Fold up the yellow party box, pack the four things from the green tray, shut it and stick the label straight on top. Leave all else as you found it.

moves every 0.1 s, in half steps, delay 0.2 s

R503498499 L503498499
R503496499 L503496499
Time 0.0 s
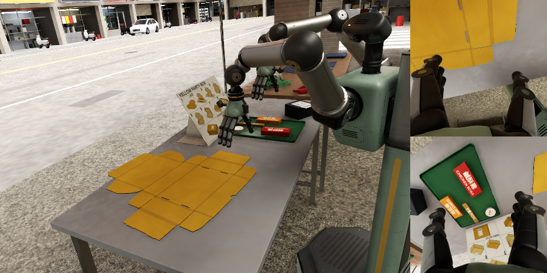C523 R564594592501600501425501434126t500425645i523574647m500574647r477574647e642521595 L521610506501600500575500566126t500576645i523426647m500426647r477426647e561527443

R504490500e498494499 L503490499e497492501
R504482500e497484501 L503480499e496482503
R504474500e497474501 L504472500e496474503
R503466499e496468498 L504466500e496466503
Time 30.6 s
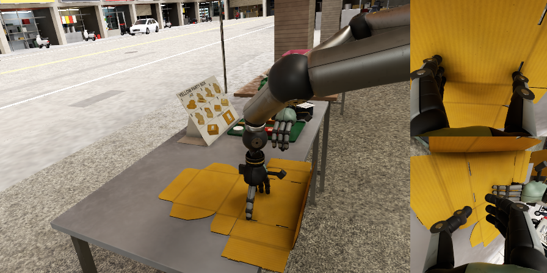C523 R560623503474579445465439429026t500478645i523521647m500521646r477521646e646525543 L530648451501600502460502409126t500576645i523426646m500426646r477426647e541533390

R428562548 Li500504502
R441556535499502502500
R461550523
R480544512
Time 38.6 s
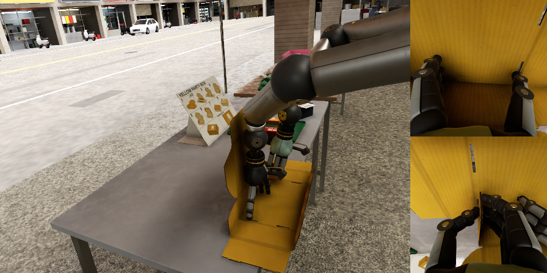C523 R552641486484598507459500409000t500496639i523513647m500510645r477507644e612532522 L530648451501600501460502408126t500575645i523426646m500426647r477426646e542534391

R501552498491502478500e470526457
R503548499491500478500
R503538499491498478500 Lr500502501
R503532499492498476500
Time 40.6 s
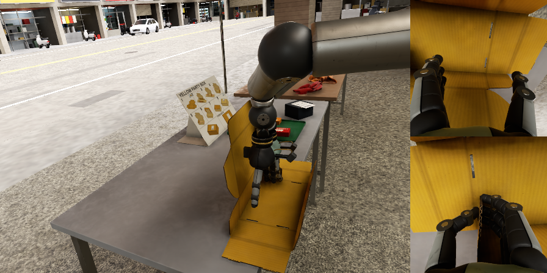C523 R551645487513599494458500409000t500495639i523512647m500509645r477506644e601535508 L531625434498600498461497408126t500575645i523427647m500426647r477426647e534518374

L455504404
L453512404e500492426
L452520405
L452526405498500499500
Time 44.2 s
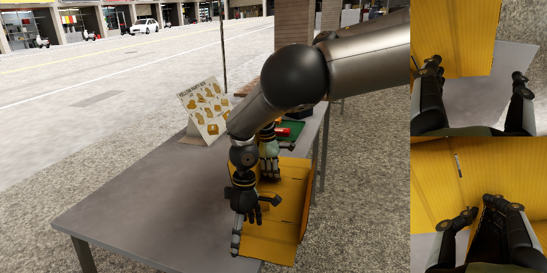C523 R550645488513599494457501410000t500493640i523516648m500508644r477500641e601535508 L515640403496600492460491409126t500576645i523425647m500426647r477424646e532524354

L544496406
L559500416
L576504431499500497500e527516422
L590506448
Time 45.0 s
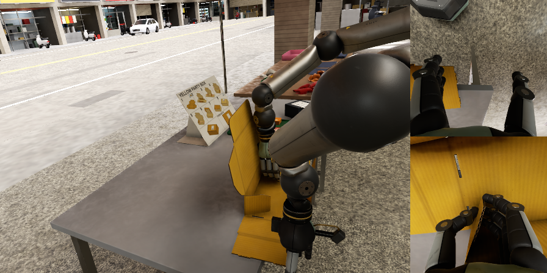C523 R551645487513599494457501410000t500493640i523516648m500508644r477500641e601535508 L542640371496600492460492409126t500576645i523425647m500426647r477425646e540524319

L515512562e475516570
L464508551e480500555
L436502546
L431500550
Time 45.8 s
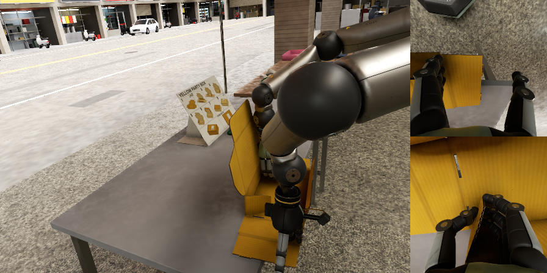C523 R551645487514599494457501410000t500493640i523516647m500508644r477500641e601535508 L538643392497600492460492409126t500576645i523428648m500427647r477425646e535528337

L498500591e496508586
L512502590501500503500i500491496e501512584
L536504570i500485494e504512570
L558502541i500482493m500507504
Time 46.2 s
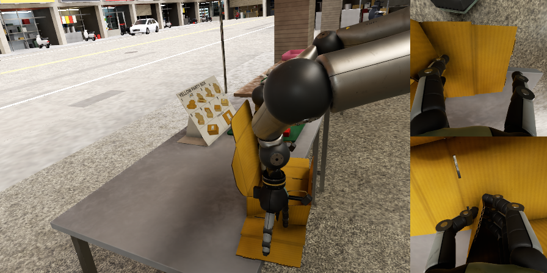C523 R551645487514599494457501410000t500493640i523516647m500508644r477500642e601535508 L535643410498600493460492409126t500576645i523438651m500421644r477425646e533529354

L553502516i500482492m500510504
L528500503i500484493m500512505
Li500490495m500505502
L500500500m500499500
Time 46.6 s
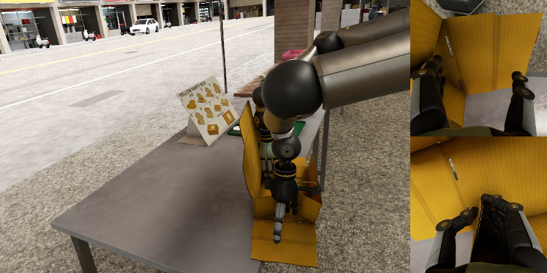C523 R551645487514599494458500409000t500493640i523514647m500508644r477502642e601535508 L545643418497600492460492409126t500575645i523424645m500426647r477426646e534532364

Li500497499
Li500499500m500498499
Li500502501
Li500503501
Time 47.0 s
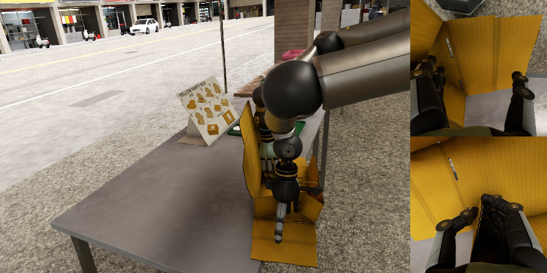C523 R551645487514599494458500409000t500493640i523514647m500508644r477502642e601535508 L545643418496600492460492409126t500576645i523418643m500427647r477426646e534532364

Li500504502
L498502504i500504502
Li500504502
Li500503502
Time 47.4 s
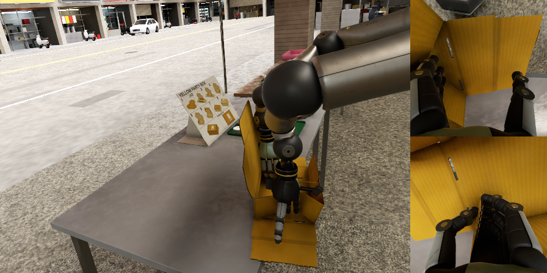C523 R551645487514599494458500409000t500493640i523514647m500508644r477502642e601535508 L545643418496600492460492409126t500576645i523422645m500426647r477426646e534532364

Li500503501
Li500502501
hold
L496500500
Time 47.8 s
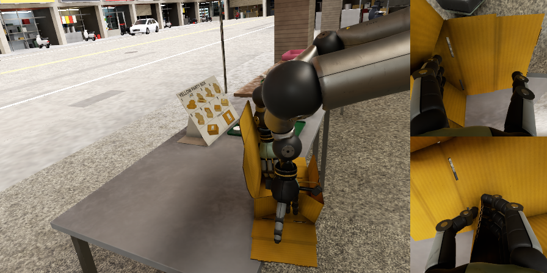C523 R551645487514599494458500409000t500493640i523514647m500508644r477502642e601535508 L545643418497600493460492409126t500576645i523427647m500426647r477426646e534532364

L471500494i500499500
L448500482
L451500459i500498499
L467500438i500499499
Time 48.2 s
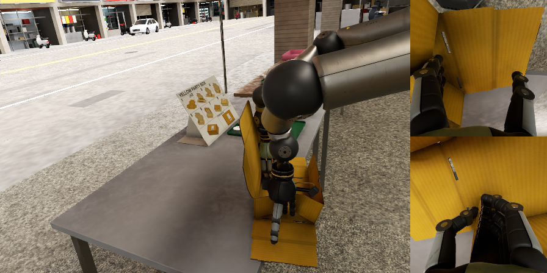C523 R551645487514599494458500409000t500493640i523514647m500508644r477502642e601535508 L541643418496600492460492409126t500576645i523427647m500426647r477426646e534532364

L490500423
L504498419
L499488416e505482426
L484478413e507470421
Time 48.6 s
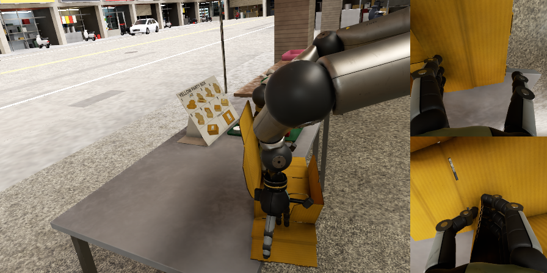C523 R551645487514599494458500409000t500493640i523514647m500508644r477502642e601535508 L535643404496600493460492409126t500575645i523426647m500426647r477426646e533530352

L476476411501498498500
L475482408505496496500
L481498407514492494500
L490516407522488491500
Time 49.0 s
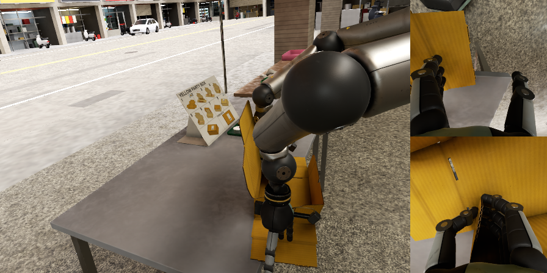C523 R551645487514599494458501409000t500493640i523514647m500508644r477502642e601535508 L531639385497600494461493408126t500575645i523426646m500426647r477426646e535525333

L499528411526486489500
L500530417528484490500
L501530424527484491500
L502526436524488492500
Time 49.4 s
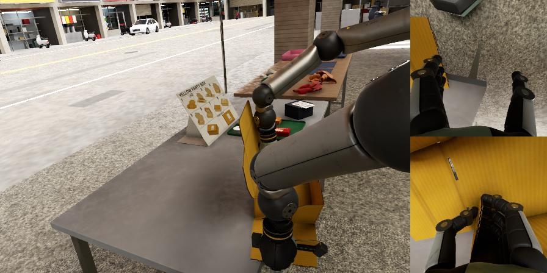C523 R551645487514599494458501409000t500493640i523514647m500508644r477502642e601535508 L529643366503599511469511406126t500575645i523426646m500426647r477426646e546524308

L501516462515492497500
L500504487
L501498503500500500500
hold
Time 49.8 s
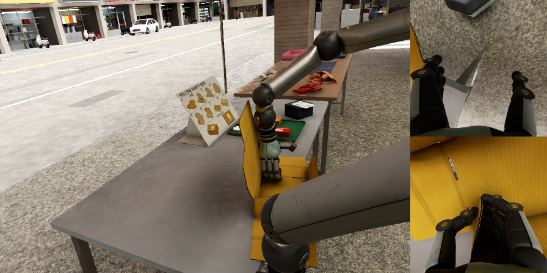C523 R551645487514599494458501409000t500493640i523514647m500508644r477502642e601535508 L529647355506597526478526406126t500575645i523426646m500426647r477426646e557525294

L504502505e495498504
L523508508e495498504
L543516513
L555522515
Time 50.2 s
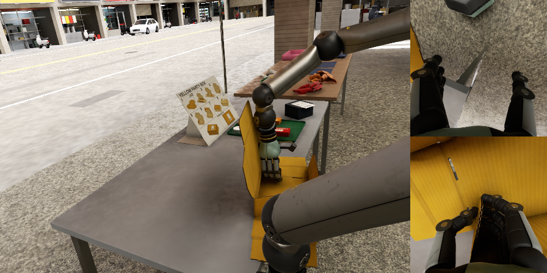C523 R551645487514599494458501409000t500493640i523514647m500508644r477502642e601535508 L530647355506597525477526406126t500575645i523426646m500426647r477426646e557525294

L557522516e510520494
L556522518
L556522518
L557522521500496500500
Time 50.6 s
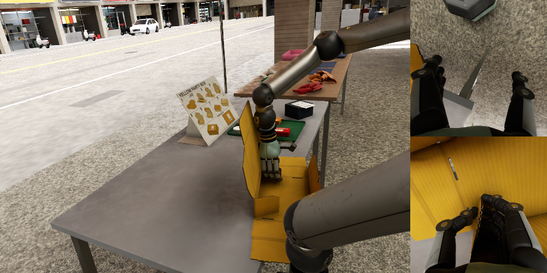C523 R551645487514599494458501409000t500493640i523514647m500508644r477502642e601535508 L541652358506597525477526406126t500575645i523426646m500426647r477426646e558527294

L558520523500492500500
L549514532502480501500
L536504539502472501500r500501500
L523478534500478500500
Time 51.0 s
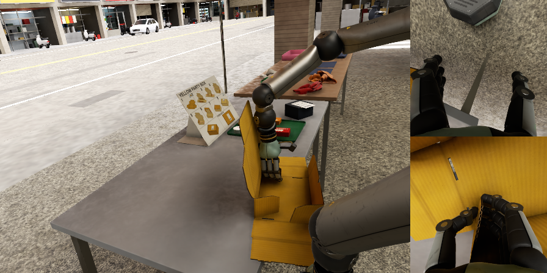C523 R551645487514599494458501409000t500493640i523514647m500508644r477502642e601535508 L553657363505597525482526405126t500575645i523426646m500426647r477426646e558530294

L509448527t500498500i500502500m500502500r500501500
L498438530504500500500t500498501i500502501m500501501
L491440538506504501500t500491503i500505502m500504502r500499500
L488446541504506500500t500480506i500511504m500509503r500504501
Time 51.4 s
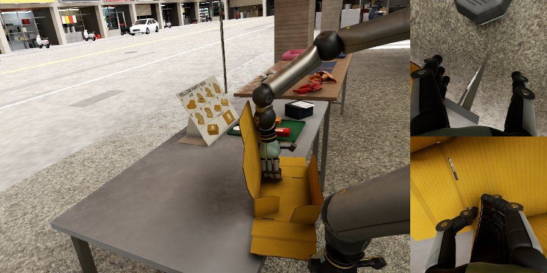C523 R551645487514599494458501409000t500493640i523514647m500508644r477502642e601535508 L558650368501597526494526404126t500574645i523427647m500428647r477435649e559531294

L484450544504506500500t500475506i500513504m500512503r500506501
L486456545504506497500t500469504i500516503m500514503r500509501e479486518
L487458547504506497500t500476501m500510501
L489462548503508499500t500482499i500509500m500508500r500504499
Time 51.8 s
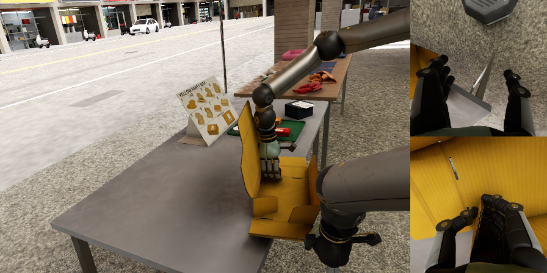C523 R551645487514599494457501410000t500493640i523514647m500508644r477502642e601535508 L556639375502595531491531405101t500557651i523438650m500438651r477444651e559527292

L492464545503508499500t500489497i500506499m500505499r500502499
L492466545502508501500t500490496i500507499m500506499r500504498
L494468546502508501500t500491495i500508498m500507498r500505498
L496470547501508498500t500497495i500506497m500506497r500503497
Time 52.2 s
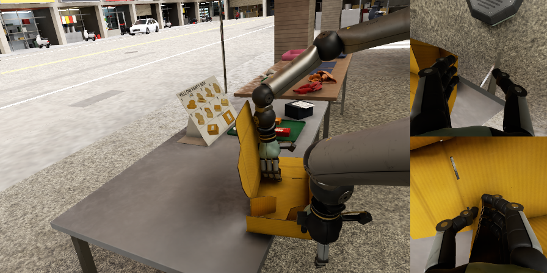C523 R551645487513599494457500410000t500493640i523515647m500508644r477501642e601535508 L555631384505594533485533407068t500536650i523449651m500450651r477453651e555525296

L495470549500508500500t500511497i500506497m500507496r500503496
L495474549t500516498i500500498m500501496r500498496
L494476551497502501500t500507499i500506499m500507496r500503497
L494478551496500500500t500505499i500502499m500502497r500499498
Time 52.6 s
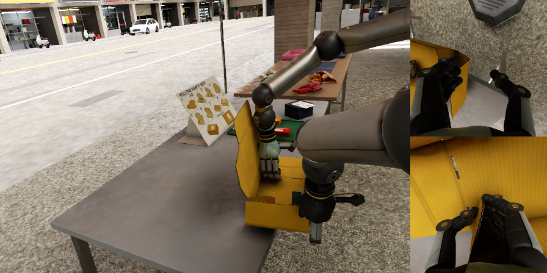C523 R551645486513599494457500410000t500493640i523515647m500508644r477501642e601535508 L556625394507594533479534408058t500534646i523458648m500459648r477461647e550525302

L493478553495498502500t500502499i500501499m500500498r500497499e462490559
L493480553495498502500t500506500i500495500m500494500r500491500
L493486553492500503500t500501500i500499500m500496501r500494501
L494488555492500503500t500503500i500497500m500493502r500491501
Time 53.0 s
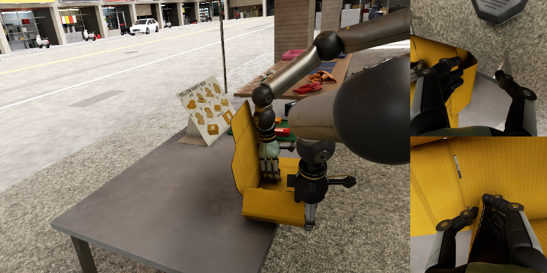C523 R550645486513599494457500410000t500493640i523515647m500508644r477501642e601535508 L556621404507595531479532408061t500542645i523460646m500463644r477462645e543524313

L494490555492498503500t500501500i500499500r500494501
L495494554492498503500t500503500i500497500m500493501r500492501
L497498550489498503500t500499500i500501500m500497501r500496501
L498502542489498503500t500499500i500501500r500497501e481490576
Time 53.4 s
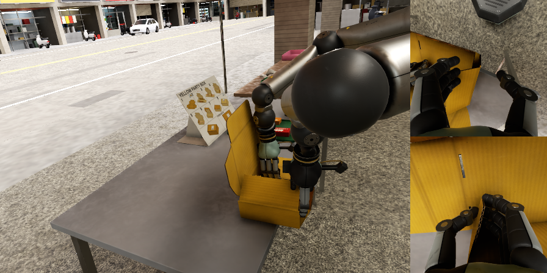C523 R550645486513599494457500410000t500493640i523516647m500508644r477501642e601535508 L556619414506597525478526406070t500544645i523457647m500457646r477456646e537523327

L499504540491498504500m500501501r500500501e486494570
L502508539492500503500m500500501r500500501
L502512539492500503500t500493500i500504500m500502500r500503501
L501516537492498503500t500482498i500510499m500506499r500507500
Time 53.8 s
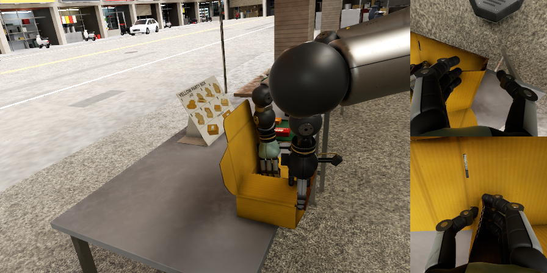C523 R551645487513599494457500410000t500493640i523515647m500508644r477501642e601535508 L557620422504598518477519404066t500544645i523457647m500461647r477459646e533523343

L499518536489498503500t500472494i500516498m500510498r500512498
L500520530487498504500t500501500i500502500m500494500r500497500
L499520524487498504500t500506502i500499501m500490502r500494502
L498522521487500504500t500513503i500494501m500483503r500487503
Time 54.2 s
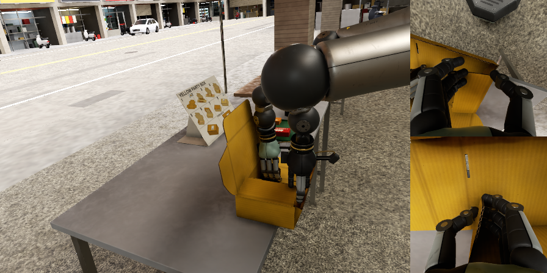C523 R551645487513599494457501410000t500493640i523515647m500508644r477501642e601535508 L558624428503599511477511403034t500527643i523468646m500475645r477472645e532525356

L498528517485500503500t500503501i500501500m500489502r500494502
L500540509489500503500t500503500i500499500m500494501r500492502
L501556503t500498500i500502500m500502500r500497501
L498570495m500505500r500498501e508536511
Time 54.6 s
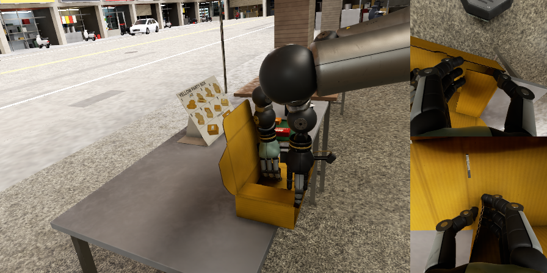C523 R551645487513599494457501410000t500493640i523514647m500508644r477502642e601535508 L558628432500600502477501403059t500538645i523465646m500461647r477468646e534526369

R496504500500500500500 L495502502i500501502r500498501
L490498502t500495501m500505500r500498503
Lt500495500i500500502m500505499r500499501
Ri500487494r500487493 Lt500499500i500498502m500501499
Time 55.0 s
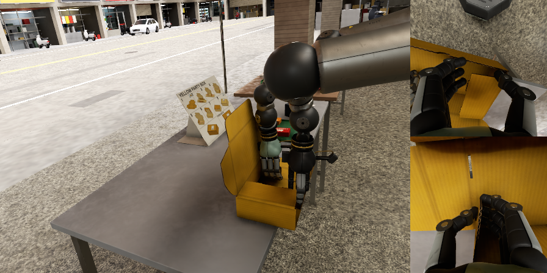C523 R551645487512599494457500410000t500493641i523511646m500508645r477505644e601535508 L559627433499600501477501403055t500538645i523468646m500465647r477468646e535526372

R508500497 Lt500496500i500500502m500502500r500502500
Lt500495499i500502501m500502499r500503499
Lt500488498i500506500m500506499r500506499
Lt500483496i500509499m500509498r500509498
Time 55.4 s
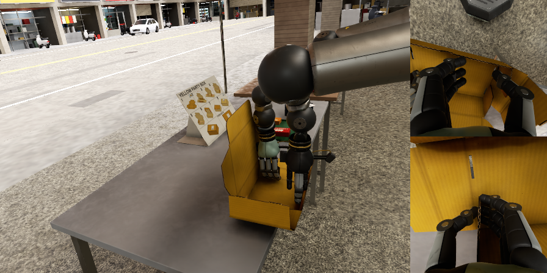C523 R550645488512599494457500410000t500493641i523510646m500508645r477505644e601535509 L559628433500600502477502403049t500535645i523469646m500468647r477469647e534526371

Rt500521488i500488495r500489495 L496504495t500501501i500499502m500499501r500498501
Rt500516492i500492497m500491496r500492496 L495480493i500497502r500496501
Rt500511495i500495498m500493497r500494497 L495442493t500506502i500497501m500498501r500497501e494448495
R505510498t500508497i500496499m500495499r500493497 L490420481502502501500t500506501i500497500m500497500r500496500e491426482
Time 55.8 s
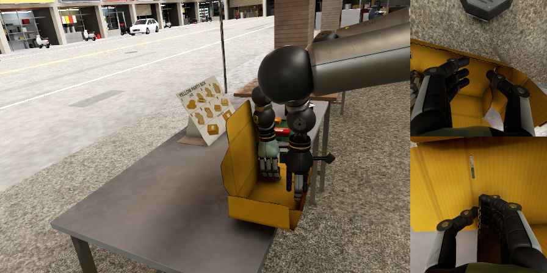C523 R550645488513599494457500410000t500493641i523510646m500508645r477506644e601535509 L558628433500600501477501403035t500525643i523473646m500473646r477474646e534527371

R505518498t500507498i500497499m500496499r500494497 L482416470t500507500i500495500m500495500r500494500e491420461
R505522498t500505498i500498499 L470438446503506499500t500510500i500491500m500491500r500491500e494434434
R505528498i500499500m500497499r500495498 L456464428505510498500t500512500i500489500m500489500r500489500e496456403
R505526498t500504498 L451488416506512497500t500513500i500488500m500488500r500488500e501482386
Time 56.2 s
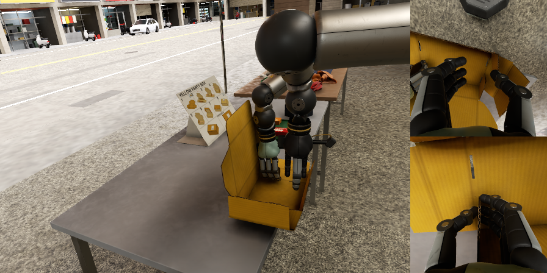C523 R550645488512599494457500410000t500492642i523511646m500509645r477506644e601535508 L555612428499600502476502403048t500533645i523468647m500468647r477468647e533513366

Rt500504499i500496498m500498499r500501502 L449496412507512495500t500513500i500488500m500488500r500488500e510504377
Rt500504499 L449500411507512495500t500513500i500488500m500488500r500488500
Rt500504499m500499500r500502503 L452500414508512497500t500503500i500500499m500499500r500499500
Rt500504499i500497499 L451512416511510497500t500501500i500500499m500499500r500499500
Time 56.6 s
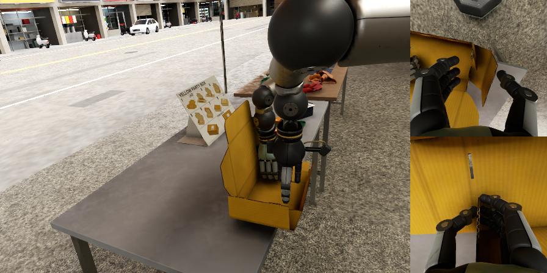C523 R550647487512599495458500409000t500491642i523510646m500508644r477505642e601536507 L544609410502600508467508406074t500547645i523455647m500455647r477454647e533507342

L455530418515508492500t500502500i500498500m500498500r500498500
L463552429522506489500t500506500i500492500m500493500r500493500
L469570443526504489500t500510500i500489500m500490500r500490500
L483572468522502493500
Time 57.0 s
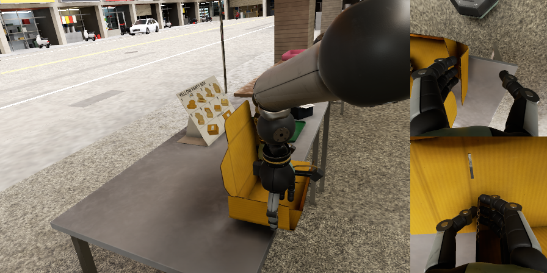C523 R550647487512599495458500409000t500491642i523510646m500508645r477505642e601536508 L534613392507598518462520410082t500550645i523452647m500451647r477451647e541511317

L495562493513500498500e501524498
L501536507e495510509
L501512507
hold
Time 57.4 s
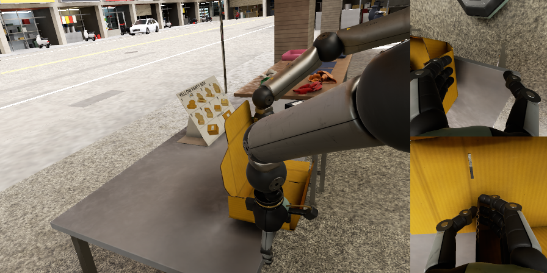C523 R550647487512599495457500410000t500491642i523510646m500508645r477505642e601536508 L531627387513594531462533414098t500559645i523443646m500443647r477443647e546519307

hold
hold
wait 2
L502498505
hold
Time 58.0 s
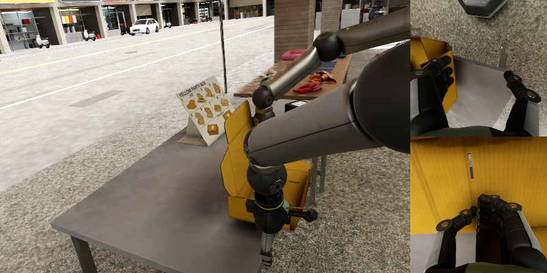C523 R550647487512599495458500409000t500491642i523510646m500508645r477505642e601536507 L531628388512594531462533414099t500559645i523442646m500442647r477442647e546519307

hold
hold
R508520502t500506497i500496498m500498499r500501502 L505496525t500498500i500502500m500502500r500502500
R508524502t500516492i500490496m500493497r500496500 L508492549t500494500i500503500
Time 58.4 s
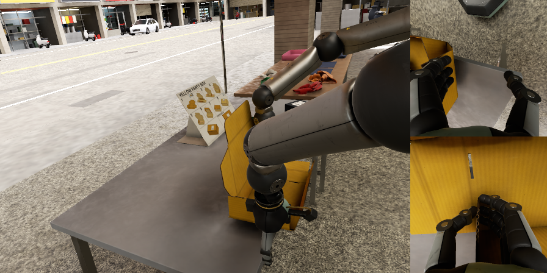C523 R550647487512599495458500409000t500491642i523510646m500508645r477505642e601536507 L531628388512594531462533414099t500559645i523442646m500442647r477442647e546519308

Rt500524486i500485494m500488495r500491498 L513486558497500501500t500498500i500502500m500501500r500501500
Rt500524486i500486494m500488495 L514482555495498502500t500496500i500504500m500503500r500503500
L515482553494498503500i500505500m500504500r500504500
Ri500486493 L514486550494500503500i500506500m500504500r500504500e477494549
